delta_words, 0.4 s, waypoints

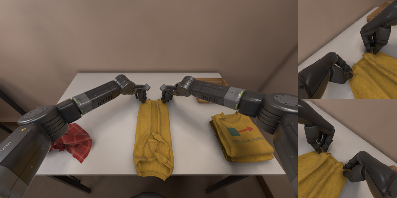R 90 549 515, -20 98 -4, -23 0 97, 0, tips 15 39 125, 22 51 126, 3 50 125, -13 47 122, -28 49 109. L -29 549 520, 20 98 -6, -29 0 -96, 1, tips 16 -35 125, 21 -50 126, 5 -51 126, -13 -47 122, -28 -49 109. Base. Head 0 42. Camera 1348, 0 72 69, 100 0 0

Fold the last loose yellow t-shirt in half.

R left 1 away 5t506541475i497476487m502489494r500501499l500500500 L left 1 away 3 close 1t506455475i497524487m500512493r500500500l500500500 B500500500 E499500
